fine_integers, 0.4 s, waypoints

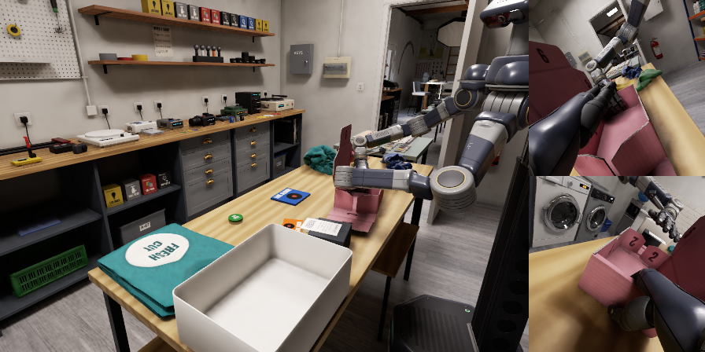R 440 -129 820, -17 20 -96, -5 98 21, 4, tips 18 46 123, 21 65 125, 4 64 124, -12 63 121, -27 66 109. L 436 99 892, -20 -47 -86, -5 88 -47, 29, tips 53 -105 74, 27 -143 97, 4 -153 102, -18 -145 97, -40 -123 85. Base. Camera 385 1220 1336, 36 -87 -33, -93 -38 -1
44005,-12920,81977,1038,-29571,-3116,409,1849,4576,12257,2061,6541,12486,386,6429,12420,-1203,6300,12056,-2734,6613,10915,43595,9911,89184,-59,-28443,7149,2861,5307,-10483,7448,2652,-14345,9700,450,-15343,10216,-1791,-14522,9717,-4015,-12260,8527,0,0,0

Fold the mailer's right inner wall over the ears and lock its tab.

43066,-15685,81927,940,-29446,-3211,0,1763,6034,11598,2057,5659,12246,401,6194,12348,-1200,6270,12034,-2735,6518,10918,44131,14524,94131,616,-29078,6519,2870,5520,-10421,7401,2661,-14348,9695,436,-15306,10250,-1788,-14535,9702,-4021,-12255,8533,2,-11,-2
